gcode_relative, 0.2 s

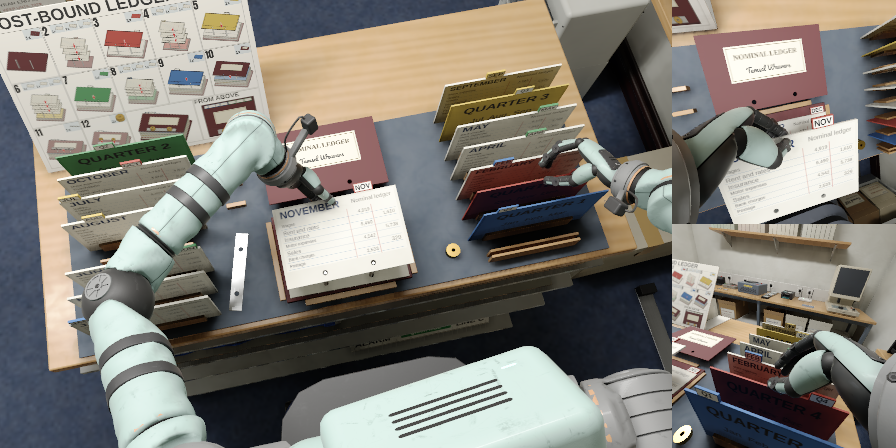R 396 -336 174, 14 61 -78, 99 -9 11, 13, tips 13 26 105, 17 53 105, 3 52 105. L 433 5 116, -66 -63 -41, -46 -10 88, 0, tips 16 -47 96, 17 -56 106, 4 -54 105. Base. Camera 57 90 1132, 32 -8 -95, -21 -98 1

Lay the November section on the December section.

T1 G91 G1 X0.0 Y0.0 Z0.0 A0.0 B0.0 C0.0 S13.3
T2 G91 G1 X0.2 Y0.2 Z-5.1 A0.3 B0.0 C0.0 S0.0
